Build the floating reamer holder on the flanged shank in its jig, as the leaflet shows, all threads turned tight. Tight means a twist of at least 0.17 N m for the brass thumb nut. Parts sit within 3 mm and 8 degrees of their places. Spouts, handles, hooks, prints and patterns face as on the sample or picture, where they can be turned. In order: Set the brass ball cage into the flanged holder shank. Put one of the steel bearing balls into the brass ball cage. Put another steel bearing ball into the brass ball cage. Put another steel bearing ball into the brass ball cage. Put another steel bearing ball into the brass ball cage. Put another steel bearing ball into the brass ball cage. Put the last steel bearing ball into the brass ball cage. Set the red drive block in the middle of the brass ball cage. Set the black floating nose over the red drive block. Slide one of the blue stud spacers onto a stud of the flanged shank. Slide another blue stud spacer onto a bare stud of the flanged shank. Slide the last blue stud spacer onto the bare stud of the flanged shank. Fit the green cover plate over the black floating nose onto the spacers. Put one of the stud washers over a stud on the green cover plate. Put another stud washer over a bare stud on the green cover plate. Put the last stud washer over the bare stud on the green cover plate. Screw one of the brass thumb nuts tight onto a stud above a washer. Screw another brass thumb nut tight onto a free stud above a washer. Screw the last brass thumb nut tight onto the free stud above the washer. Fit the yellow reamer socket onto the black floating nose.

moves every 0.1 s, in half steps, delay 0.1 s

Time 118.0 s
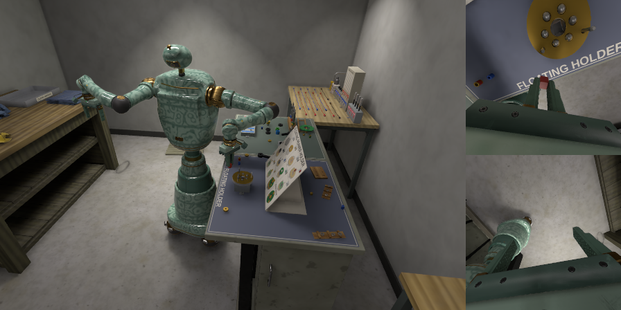C531 R286656610500600501407500537110e347619574 L497681529500600499437499423015e551627577

L533440478500464500500e502494504
L531452467500464500500e500482493
L526462460501464498500e496480483
L524470459501464498500e494480480
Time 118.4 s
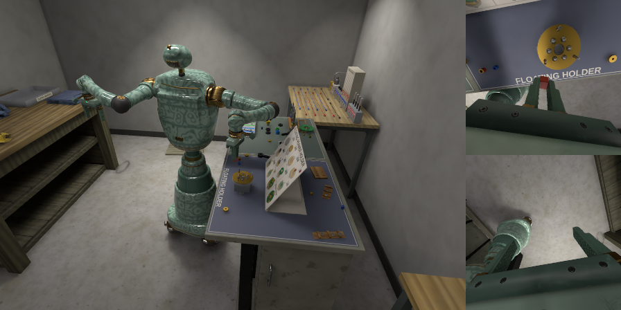C531 R286656610500600501407499537110e347619574 L503670523500600500460500408015e551625576

L529484459500464500500e495484485
L535500461500466500500
L533524467498472499500
L526542474498480499500
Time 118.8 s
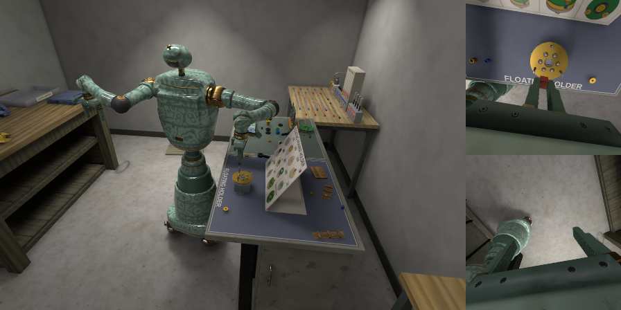C531 R286656610500600501407499537110e347619574 L510670514500600500484500401015e550622574

L514542485498490499500
L504532498
L501516503
hold
